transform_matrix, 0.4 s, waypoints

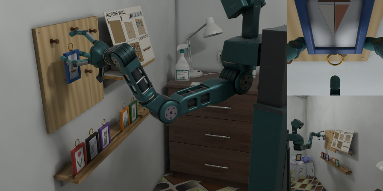R 437 518 1258, 89 42 17, -44 75 49, 91, tips 0 -56 153, 48 28 153, -43 25 153. Base. Camera -629 1132 1473, 71 -63 -32, -67 -74 -4
matrix: -0.081 -0.445 0.892 0.437 0.516 0.747 0.419 0.518 -0.853 0.494 0.169 1.258; gripper: 0.091; thumb: 0.000 -0.056 0.153; index: 0.048 0.028 0.153; middle: -0.043 0.025 0.153
base: 0.000 0.000 0.000

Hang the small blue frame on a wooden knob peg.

matrix: -0.083 -0.452 0.888 0.448 0.515 0.744 0.426 0.545 -0.853 0.493 0.171 1.280; gripper: 0.074; thumb: 0.000 -0.052 0.153; index: 0.043 0.024 0.153
